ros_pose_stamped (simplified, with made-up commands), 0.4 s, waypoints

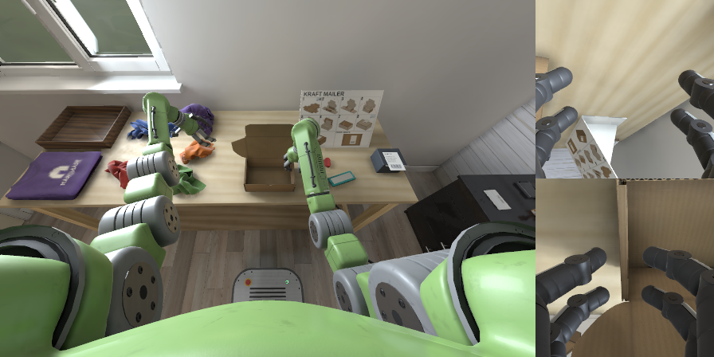R 584 -129 935, 18 -1 -98, 0 100 -1, 28, tips 19 -22 147, 18 22 147, -18 22 147, -18 -22 146. L 741 284 981, 32 -43 -84, 90 41 13, 84, tips 19 50 146, 18 -50 147, -18 -50 147, -18 50 147. Base. Head 0 58. Camera 106 1 1599, 53 -1 -85, -1 -100 0
right_pose: {position: {x: 0.5845, y: -0.1289, z: 0.9351}, orientation: {x: 0.001, y: 0.996, z: -0.003, w: 0.089}}
right_gripper: {position: 0.0279}
right_thumb: {thumb_x: 0.0187, thumb_y: -0.0216, thumb_z: 0.1469}
right_index: {index_x: 0.0184, index_y: 0.0223, index_z: 0.1470}
right_middle: {middle_x: -0.0184, middle_y: 0.0221, middle_z: 0.1467}
right_ring: {ring_x: -0.0184, ring_y: -0.0218, ring_z: 0.1463}
left_pose: {position: {x: 0.7415, y: 0.2841, z: 0.9808}, orientation: {x: 0.534, y: 0.798, z: -0.095, w: 0.264}}
left_gripper: {position: 0.0839}
left_thumb: {thumb_x: 0.0186, thumb_y: 0.0502, thumb_z: 0.1465}
left_index: {index_x: 0.0184, index_y: -0.0497, index_z: 0.1468}
left_middle: {middle_x: -0.0184, middle_y: -0.0496, middle_z: 0.1465}
left_ring: {ring_x: -0.0184, ring_y: 0.0498, ring_z: 0.1467}
base: {forward: 0.0000, left: 0.0000, turn_left: 0.000}
head: {pan: -0.008, tilt: 1.012}

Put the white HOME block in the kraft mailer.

right_pose: {position: {x: 0.5832, y: -0.1293, z: 0.9357}, orientation: {x: 0.001, y: 0.996, z: -0.003, w: 0.089}}
right_gripper: {position: 0.0285}
right_thumb: {thumb_x: 0.0186, thumb_y: -0.0216, thumb_z: 0.1470}
right_index: {index_x: 0.0184, index_y: 0.0230, index_z: 0.1466}
right_middle: {middle_x: -0.0184, middle_y: 0.0220, middle_z: 0.1468}
right_ring: {ring_x: -0.0184, ring_y: -0.0219, ring_z: 0.1463}
left_pose: {position: {x: 0.7420, y: 0.2849, z: 0.9810}, orientation: {x: 0.534, y: 0.797, z: -0.090, w: 0.269}}
left_gripper: {position: 0.0841}
left_thumb: {thumb_x: 0.0186, thumb_y: 0.0503, thumb_z: 0.1465}
left_index: {index_x: 0.0184, index_y: -0.0496, index_z: 0.1468}
left_middle: {middle_x: -0.0184, middle_y: -0.0493, middle_z: 0.1464}
left_ring: {ring_x: -0.0184, ring_y: 0.0497, ring_z: 0.1467}
base: {forward: -0.0001, left: 0.0000, turn_left: 0.000}
